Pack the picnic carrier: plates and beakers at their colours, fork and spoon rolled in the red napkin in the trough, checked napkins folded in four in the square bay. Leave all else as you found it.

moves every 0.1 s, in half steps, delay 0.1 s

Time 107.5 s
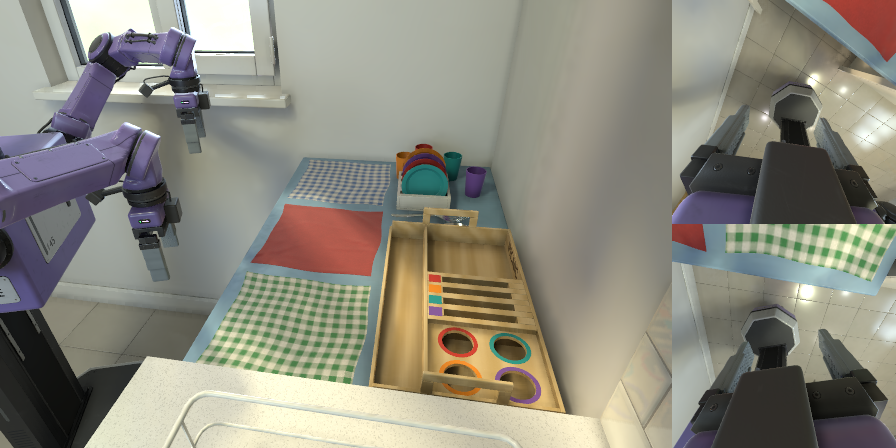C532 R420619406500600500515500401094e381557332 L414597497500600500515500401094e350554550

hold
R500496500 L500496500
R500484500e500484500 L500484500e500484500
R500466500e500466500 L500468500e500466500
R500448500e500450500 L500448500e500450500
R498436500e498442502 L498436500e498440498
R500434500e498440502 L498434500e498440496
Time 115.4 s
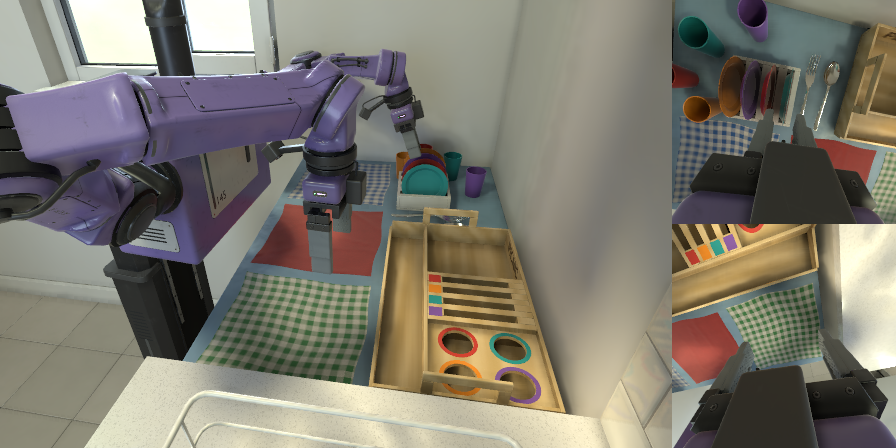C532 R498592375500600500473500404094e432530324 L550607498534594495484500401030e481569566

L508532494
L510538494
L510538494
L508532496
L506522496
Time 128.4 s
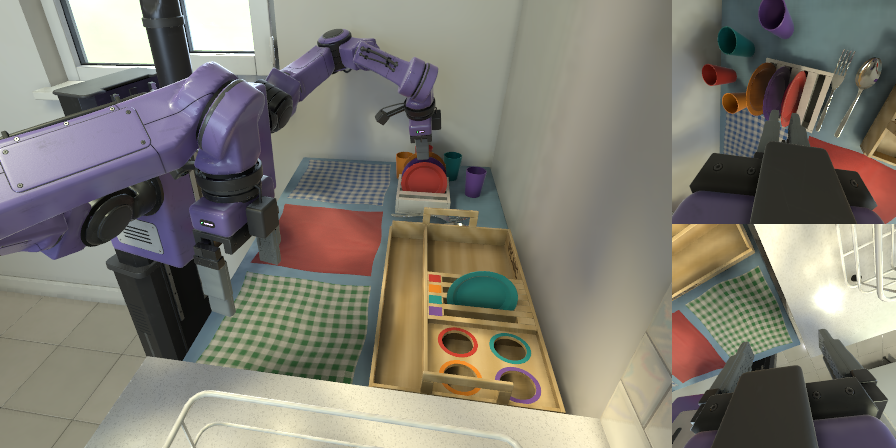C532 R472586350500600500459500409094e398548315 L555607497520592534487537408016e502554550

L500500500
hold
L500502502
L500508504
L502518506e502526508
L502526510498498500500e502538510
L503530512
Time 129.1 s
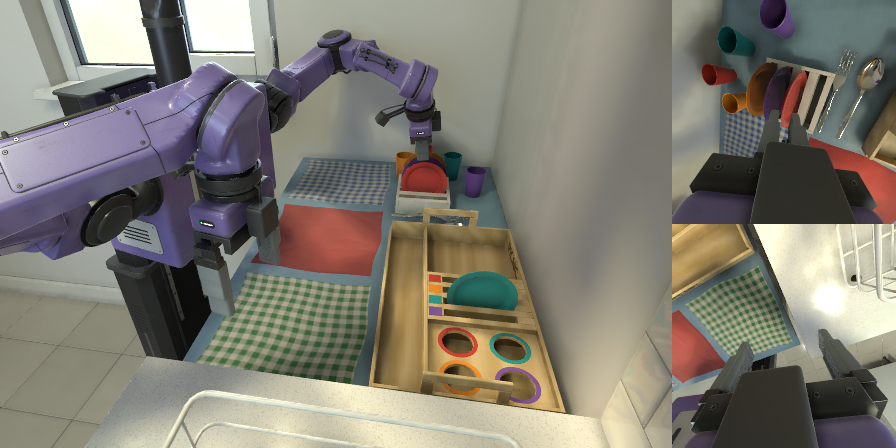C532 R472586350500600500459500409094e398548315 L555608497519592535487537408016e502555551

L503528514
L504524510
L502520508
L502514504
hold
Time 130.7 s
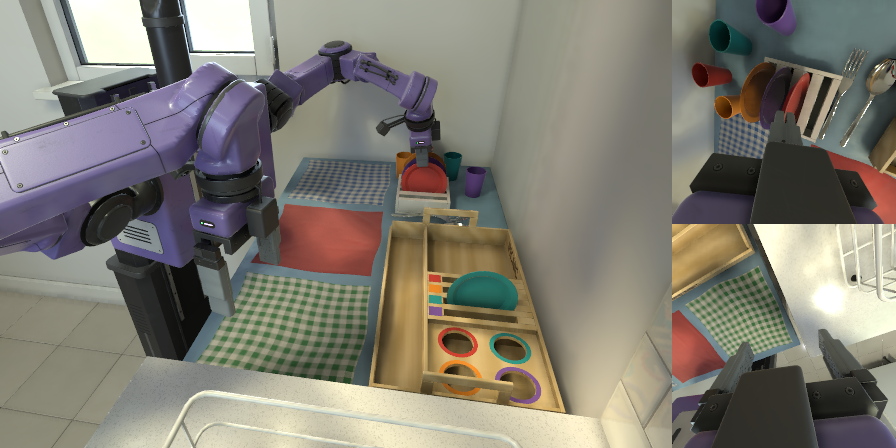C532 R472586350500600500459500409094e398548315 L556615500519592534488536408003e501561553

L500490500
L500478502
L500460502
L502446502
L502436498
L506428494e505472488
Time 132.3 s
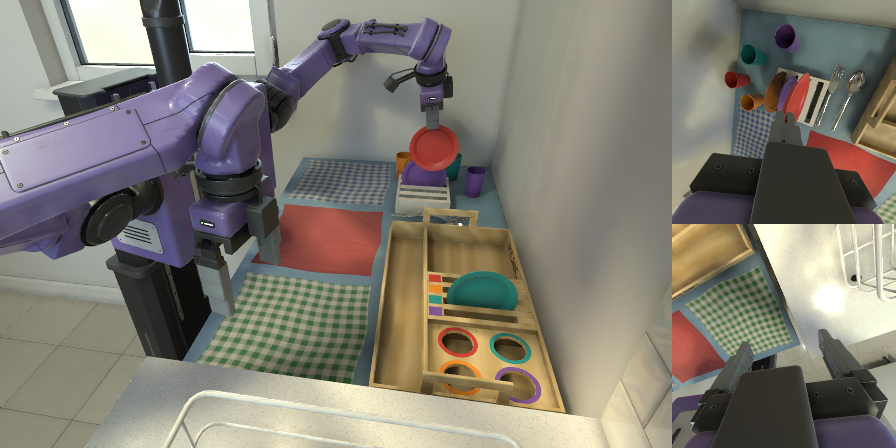C532 R472586350500600500459500409094e398548315 L559589496519592534488537408003e503548547

L499502480500500496500
L500502460500500492500
L499504430501500486500
L501506406499500484500e531456443
L499506390499500480500e535452430
L500508384497500480500e536452420
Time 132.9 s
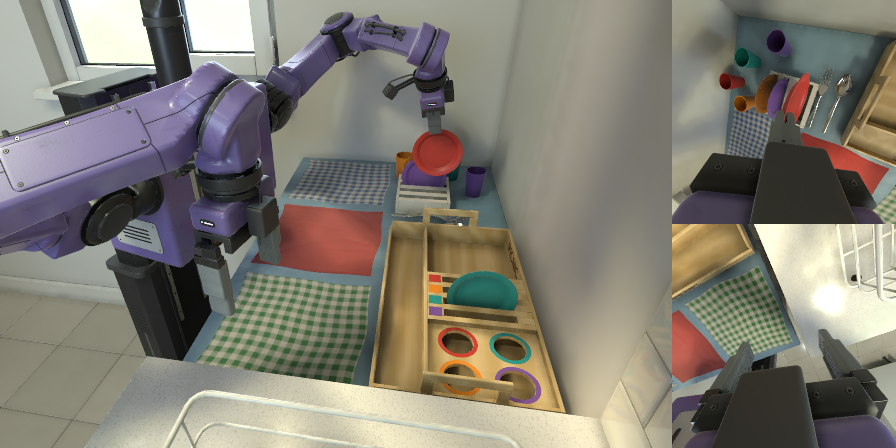C532 R472586350500600500459500409094e398548315 L559589485526590535491538408003e507540538

L500508382497500480500e534454412
L498508382497500480500e531458405
L498506382497500478500e529462401
L498508382497500478500e525466397
L500506380497500478500e521470393
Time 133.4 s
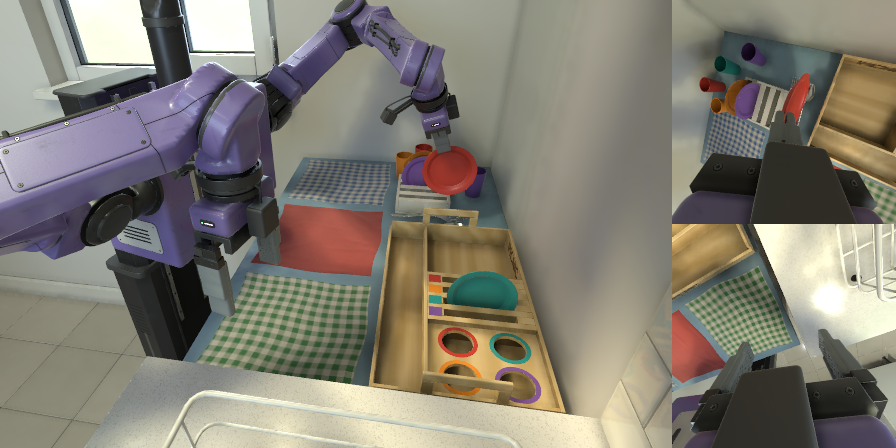C532 R472586350500600500459500409094e398548315 L559591463537586535497538408003e513533523

L500508382497500480500e515476389
L500506382497500480500e509482386
L498506382497500480500e505488386
L498506382497500478500e502494384
L498506382497500478500e496500384
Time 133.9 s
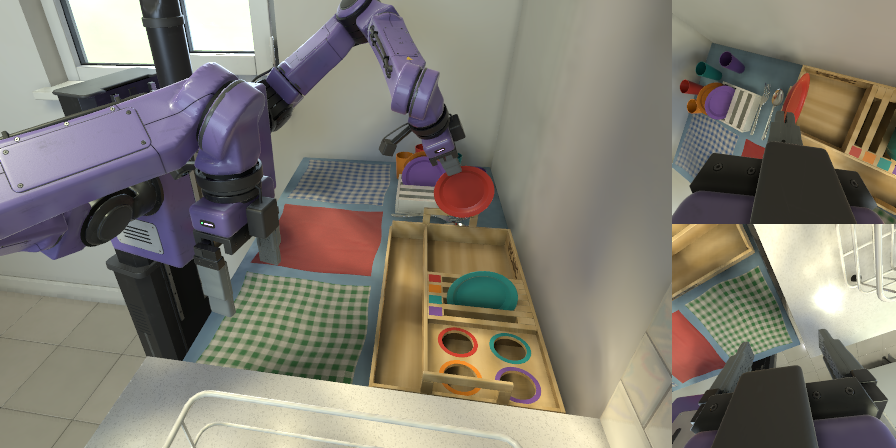C532 R472586350500600500459500409094e398548315 L559592439549580534503538407003e516527500

L498510384497500478500e492506383
L497514390499500480500e489514389
L495520406
L494526422
L491532433
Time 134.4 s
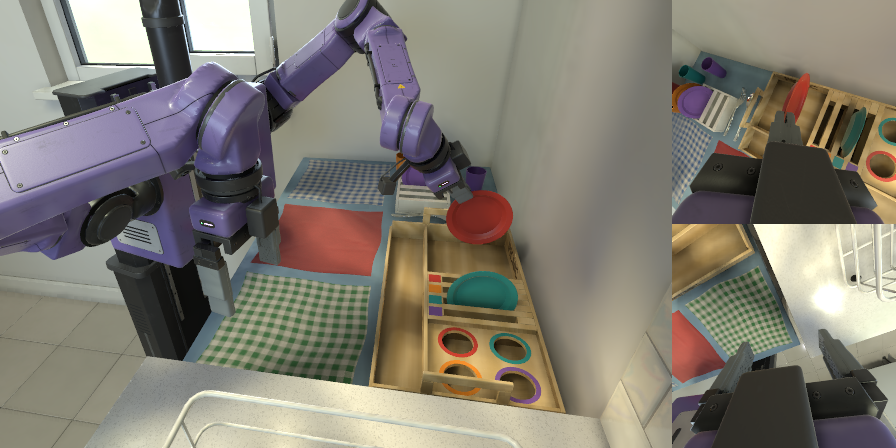C532 R472586350500600500459500409094e398548315 L558594416559573534509536407003e514529477

L491536443
L492534454
L494526464e500524468
L495516478
hold
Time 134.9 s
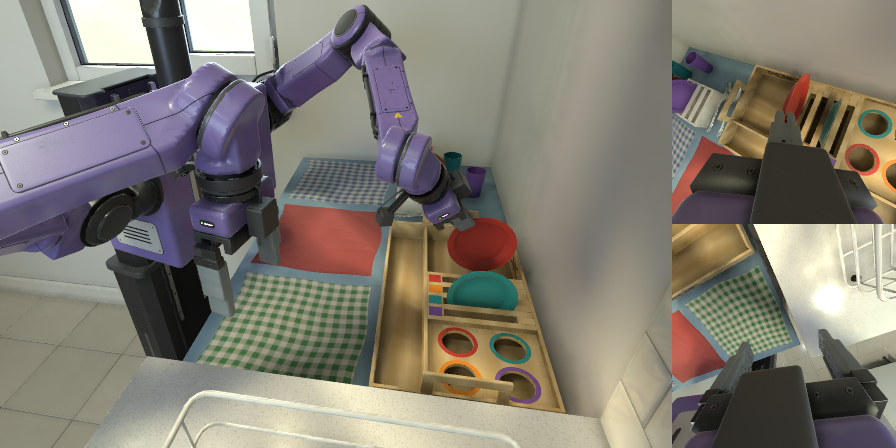C532 R472587350500600500459500409094e398548315 L557601405560573534509536407003e513534465

hold
hold
hold
L500506500
L500514500
L500526500498500500500
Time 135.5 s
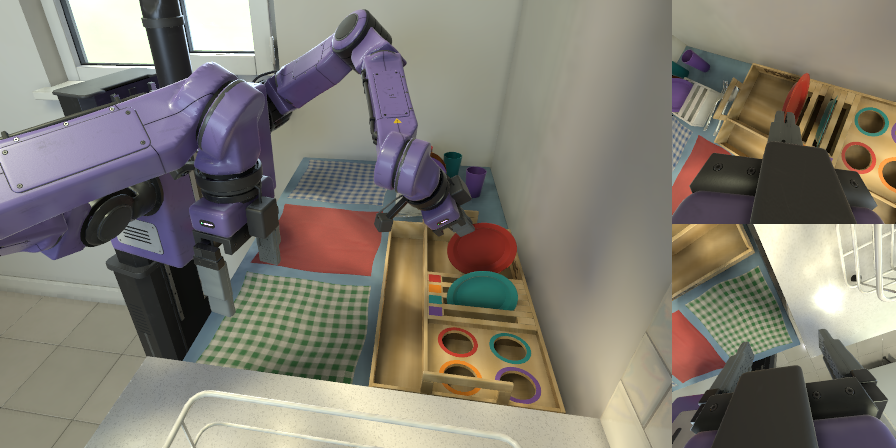C532 R472586350500600500459500409094e398548315 L556602403560573534509536407003e513535463

L500534500
L500538500
L500538500500502500500
L500534500e510518496
L498532500
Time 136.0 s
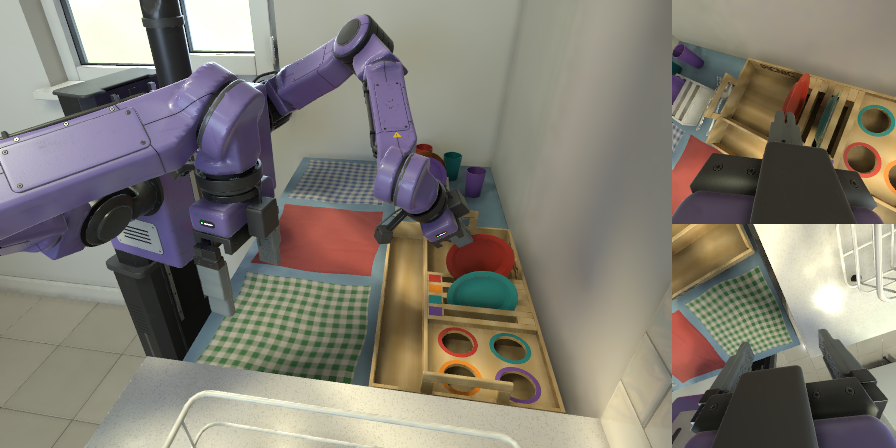C532 R472586350500600500459500409094e398548315 L556609403560573533509535407003e514537462

L498532500
L500532500
L500526500
L500520500
L500512500
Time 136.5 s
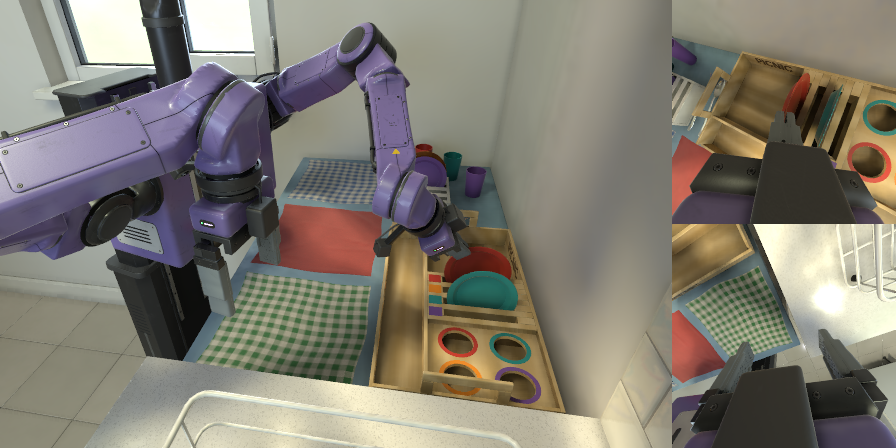C532 R472586350500600500459500409094e398548315 L556615403560573533508535407003e515540461

hold
hold
hold
L500500502500500500513
hold
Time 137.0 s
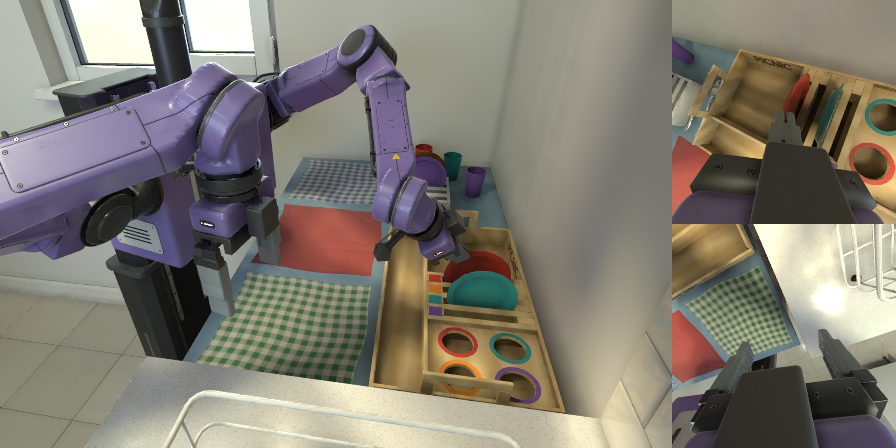C532 R472586350500600500459500409094e398548315 L556617403560573533508535407003e516541461

hold
L500500500
hold
hold
hold
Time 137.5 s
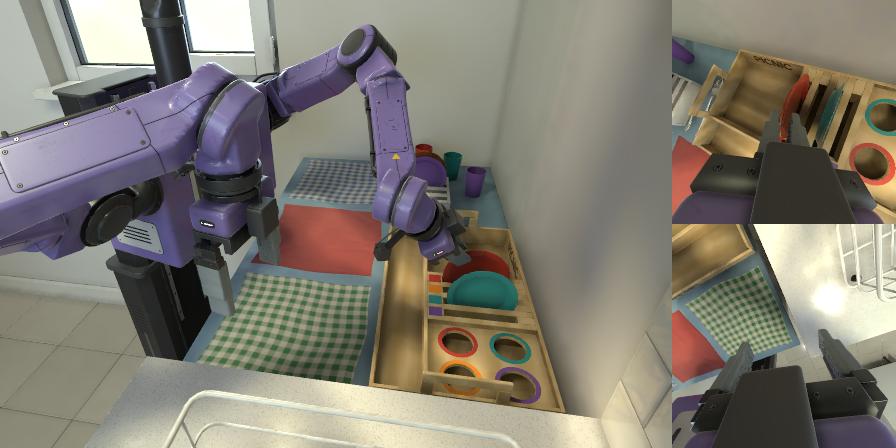C532 R472586350500600500459500409094e398548315 L556617403560573533508535407016e516541461

hold
L496488498
L490476496
L484458493e490480504
L480446495e490476508
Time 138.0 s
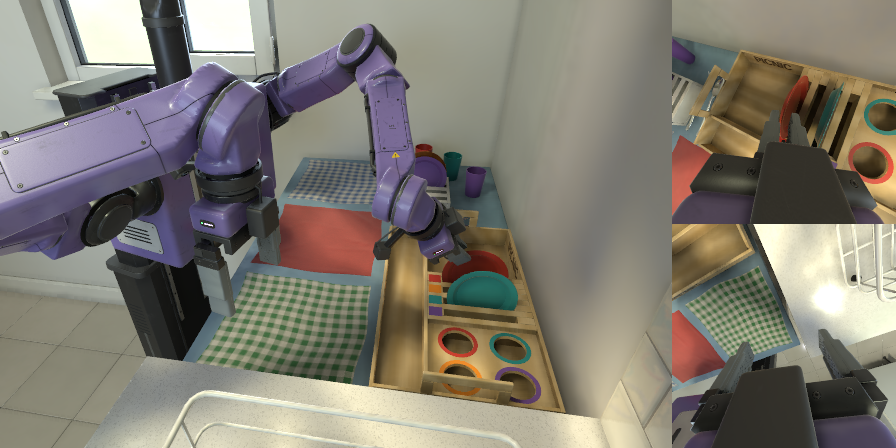C532 R472586350500600500459500409094e398548315 L556615403560573533508535407016e515539461

L485440519
L494442548
L504450582e506452580
L511458603e509456599
L514464615e511462611
